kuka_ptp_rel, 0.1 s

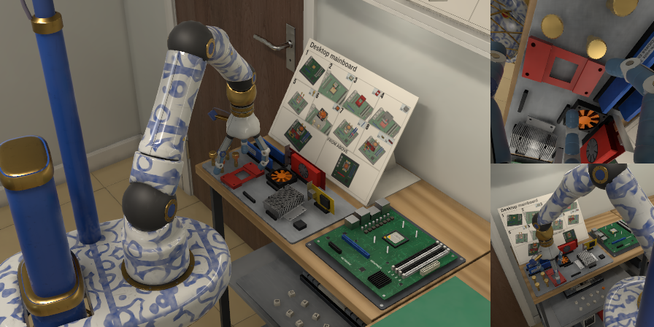R joints -42 33 5 103 -3 44 39, 384 333 54, 0 0 -100, 99 17 0, 104, tips 0 -83 146, 42 24 146, -42 25 146. Torso joints 537. Base. Camera -156 -1246 1212, 27 77 -57, 94 -35 -4

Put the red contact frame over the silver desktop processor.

PTP_REL {A1 -0.05, A2 0.26, A3 -0.02, A4 0.12, A5 -0.03, A6 -0.40, A7 0.06}
